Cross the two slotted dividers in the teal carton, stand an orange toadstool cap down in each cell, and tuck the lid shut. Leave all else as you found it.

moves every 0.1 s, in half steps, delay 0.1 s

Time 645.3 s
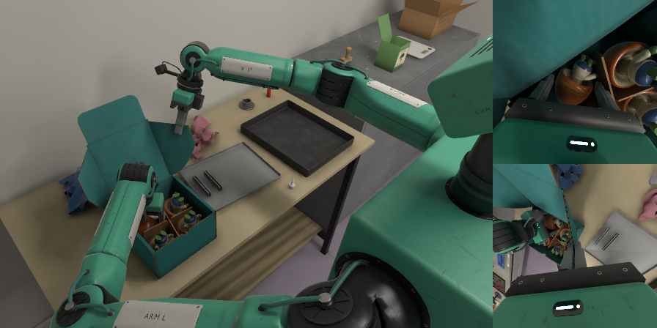C542 R459661457476594475517530594003e564618457 L438715418494599514600506499082e443652316

L501498501500500500492
hold
L501498499500500500492
hold
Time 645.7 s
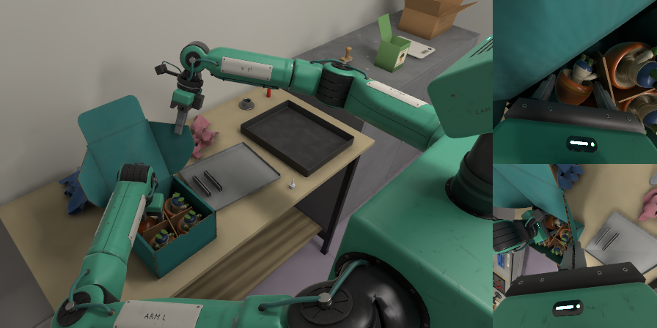C542 R459661457476594475517530594003e564618457 L438715418494599514600506499076e443652317

L501498499500500500492
hold
hold
L503494500503500500500
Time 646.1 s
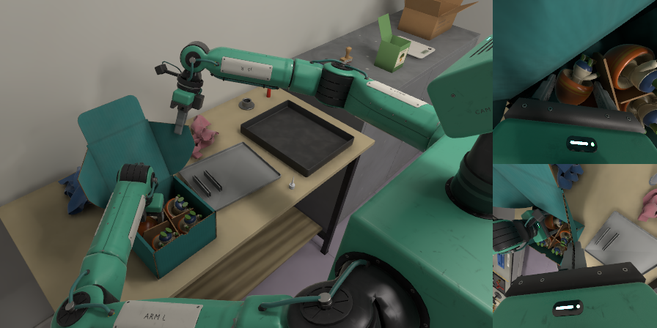C542 R459661457476594475517530594003e564618457 L437715418494599514600506499076e443652317

L503490500506500500500
L503486500508500500500
L503486500507500501500
L503484500506502500500
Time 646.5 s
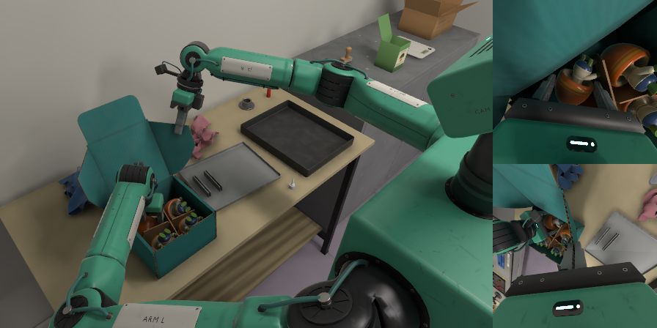C542 R459661457476594475517530594003e564618457 L438713418494598518600506499076e442652314

L504482501
L501480501503500500500
L501480501503500500500
L503480500503500500500
